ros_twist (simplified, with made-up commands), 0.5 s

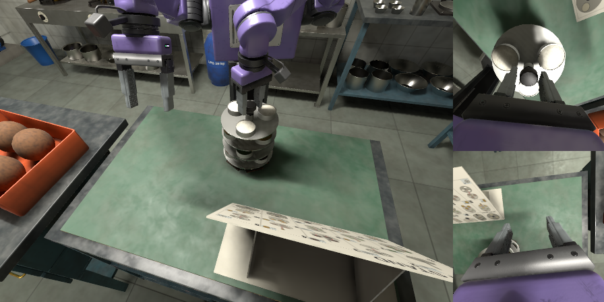R 628 -261 343, 42 -7 -91, -17 -98 0, 72. L 503 -41 227, 0 0 -100, 55 -83 0, 46. Camera 979 -84 613, -63 -4 -78, -1 100 -5

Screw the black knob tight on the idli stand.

right_twist: {linear: {x: 0.000, y: 0.000, z: 0.000}, angular: {x: 0.00, y: 0.00, z: 0.00}}
right_gripper: {position: 0.072}
left_twist: {linear: {x: 0.000, y: 0.000, z: 0.001}, angular: {x: 0.00, y: 0.00, z: 2.01}}
left_gripper: {position: 0.046}
